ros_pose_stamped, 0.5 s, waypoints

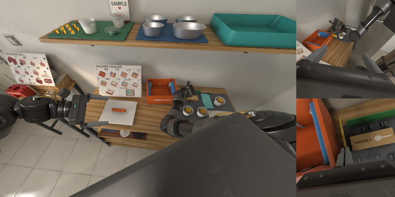R 522 -537 81, 45 -25 -86, -49 -87 0, 2. L 401 50 404, -14 -89 -43, -97 21 -13, 110. Base. Camera 119 -30 778, 56 -25 -79, -41 -91 0
right_pose: {position: {x: 0.5215, y: -0.5367, z: 0.0806}, orientation: {x: 0.932, y: -0.243, z: 0.261, w: 0.065}}
right_gripper: {position: 0.0019}
left_pose: {position: {x: 0.4005, y: 0.0497, z: 0.4037}, orientation: {x: 0.501, y: -0.680, z: 0.376, w: 0.381}}
left_gripper: {position: 0.1100}
base: {forward: 0.0000, left: 0.0000, turn_left: 0.000}

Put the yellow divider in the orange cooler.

right_pose: {position: {x: 0.5351, y: -0.5250, z: 0.2054}, orientation: {x: 0.933, y: -0.238, z: 0.261, w: 0.065}}
right_gripper: {position: 0.0002}
left_pose: {position: {x: 0.4002, y: 0.0497, z: 0.4038}, orientation: {x: 0.501, y: -0.680, z: 0.376, w: 0.381}}
